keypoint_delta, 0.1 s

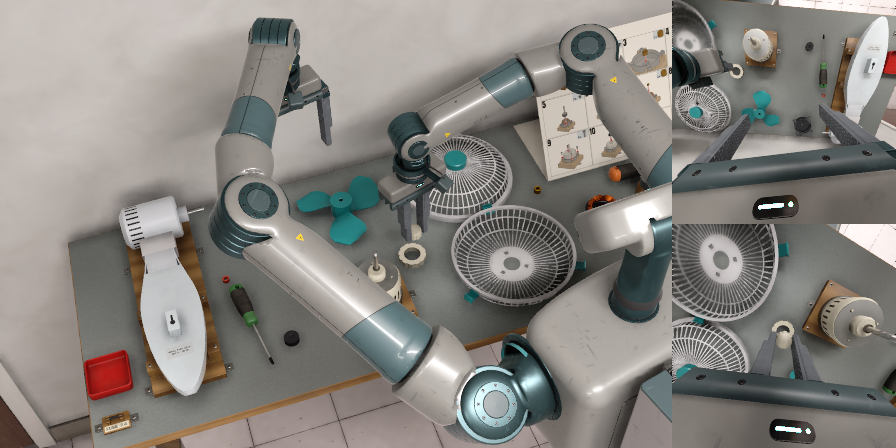R 46 1397 1162, 1 100 -1, -84 0 -54, 28. L -174 1167 1171, 0 100 0, -87 0 -49, 128. Base. Camera 1502, -6 76 65, 100 8 0

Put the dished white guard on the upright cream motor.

R491517564493500489503500514 L500500500500500500500500500 B500500500
